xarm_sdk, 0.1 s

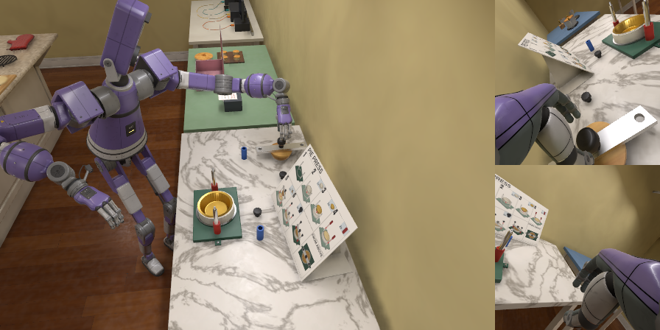R 452 -356 1068, 42 6 -91, 90 12 42, 40, tips 15 20 124, 21 74 126, 4 74 125, -13 74 121. L 540 479 982, 1 0 -100, -74 67 0, 58, tips 15 -10 124, 21 -83 125, 4 -84 125, -13 -84 122. Base. Camera 1238 -618 1920, -48 58 -66, 77 63 -1
right.set_servo_cartesian([452.1, -356.5, 1068.3, 155.0, 0.1, 97.8])
right.set_gripper_position(351)
right.move_thumb(14.8, 19.5, 124.4)
right.move_index(21.2, 74.2, 125.7)
right.move_middle(3.5, 74.1, 125.3)
right.move_ring(-12.6, 74.4, 121.5)
left.set_servo_cartesian([539.9, 478.6, 982.1, -179.7, 0.4, -132.3])
left.set_gripper_position(515)
left.move_thumb(14.8, -10.3, 124.4)
left.move_index(21.1, -83.0, 125.2)
left.move_middle(4.3, -83.7, 125.5)
left.move_ring(-12.7, -83.6, 121.9)
base.move(0.0, 0.0, 0.0)

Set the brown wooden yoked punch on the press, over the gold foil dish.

right.set_servo_cartesian([452.1, -356.5, 1068.2, 155.0, 0.1, 97.8])
right.set_gripper_position(350)
right.move_thumb(15.0, 19.3, 124.4)
right.move_index(21.1, 73.5, 125.7)
right.move_ring(-12.6, 74.2, 121.4)
left.set_servo_cartesian([541.9, 477.8, 972.1, -180.1, 0.0, -132.3])
left.set_gripper_position(517)
left.move_thumb(14.9, -10.1, 124.3)
left.move_index(21.1, -83.2, 125.2)
left.move_middle(4.3, -83.8, 125.5)
left.move_ring(-12.7, -83.8, 121.9)
